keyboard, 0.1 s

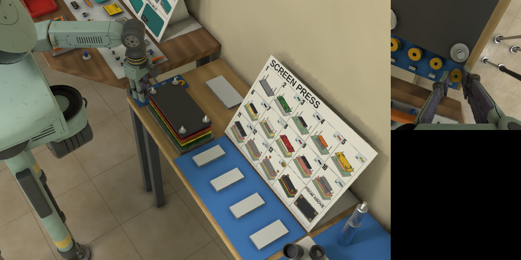R -189 1055 1044, 0 100 0, -56 0 -83, 25. Camera 1099, -1 77 64, 100 1 0

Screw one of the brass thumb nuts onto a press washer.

> d3 r22 s2 q3 x12
